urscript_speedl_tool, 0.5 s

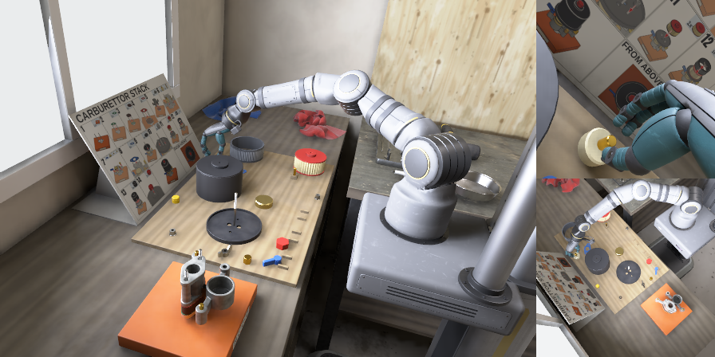R -123 548 1094, 0 100 0, -95 0 30, 23, tips 13 22 104, 20 58 106, 5 57 105. Base. Camera 1430, 4 49 87, 100 -9 0

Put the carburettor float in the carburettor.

speedl(in_tool([-0.001, 0.000, 0.009, 0.00, 0.00, 0.00]), a=5)
rq_move(182)
set_thumb([0.000, 0.000, 0.000])
set_index([0.000, 0.000, 0.000])
set_middle([0.000, 0.000, 0.000])
set_base([0.000, 0.000, 0.000])
